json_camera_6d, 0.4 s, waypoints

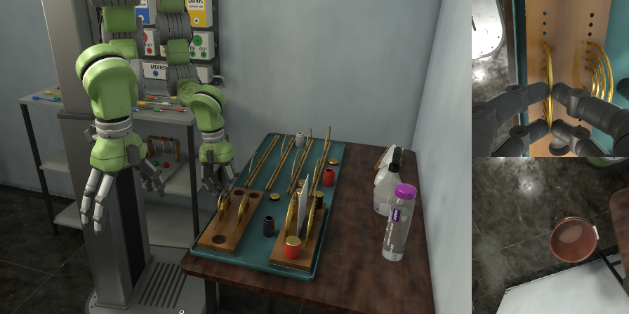R -207 91 766, 0 89 45, 61 -36 70, 126, tips 18 -74 147, 18 74 147, -18 74 147, -18 -74 147. L -37 91 1133, 14 92 37, 93 0 -36, 0, tips 18 8 146, 18 -8 147, -18 -8 147, -18 8 147. Base. Camera 698, -1 -89 -45
{"right": {"position": [-0.207, 0.091, 0.766], "rotation": [-0.789, -0.276, 0.548, 0.614, -0.361, 0.702], "gripper": 0.126, "thumb": [0.018, -0.074, 0.147], "index": [0.018, 0.074, 0.147], "middle": [-0.018, 0.074, 0.147], "ring": [-0.018, -0.074, 0.147]}, "left": {"position": [-0.037, 0.091, 1.133], "rotation": [0.327, -0.401, 0.855, 0.934, 0.000, -0.357], "gripper": 0.000, "thumb": [0.018, 0.008, 0.146], "index": [0.018, -0.008, 0.147], "middle": [-0.018, -0.008, 0.147], "ring": [-0.018, 0.008, 0.147]}, "base": [0.000, 0.000, 0.000]}

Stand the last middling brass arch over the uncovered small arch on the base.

{"right": {"position": [-0.207, 0.090, 0.766], "rotation": [-0.789, -0.276, 0.548, 0.614, -0.361, 0.702], "gripper": 0.126, "thumb": [0.018, -0.074, 0.147], "index": [0.018, 0.074, 0.147], "middle": [-0.018, 0.074, 0.147], "ring": [-0.018, -0.074, 0.147]}, "left": {"position": [-0.037, 0.095, 1.135], "rotation": [0.327, -0.401, 0.856, 0.934, -0.001, -0.357], "gripper": 0.000, "thumb": [0.018, 0.004, 0.145], "index": [0.018, -0.003, 0.145], "middle": [-0.018, -0.003, 0.146], "ring": [-0.018, 0.004, 0.146]}, "base": [0.000, 0.000, 0.000]}
